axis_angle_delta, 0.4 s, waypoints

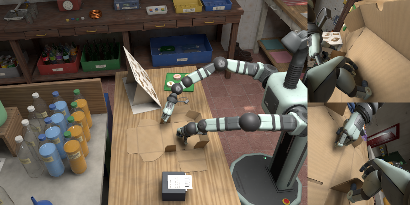R 704 -84 871, 31 5 -95, 39 90 18, 26, tips 14 13 90, 13 65 91, 5 37 62, -8 34 55. L 624 36 820, 14 6 -99, -24 97 2, 25, tips 16 -12 90, 14 -64 90, 5 -37 63, -9 -34 55. Base. Camera 831 1120 2069, -4 -75 -65, -99 9 -5

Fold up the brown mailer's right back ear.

right position: 0.1 5.1 -2.4; rotation: 0.10 0.92 -0.38 0.1; gripper: 2.5; thumb: 0.0 0.1 0.0; index: 0.0 0.0 0.0; middle: 0.0 0.0 0.0; ring: 0.0 0.0 0.0
left position: -0.1 0.3 -2.0; rotation: 0.79 0.60 0.10 1.8; gripper: 3.3; thumb: 0.1 0.1 0.1; index: -0.2 -1.4 0.6; ring: 0.0 0.0 0.0
base: 0.0 0.0 0.0
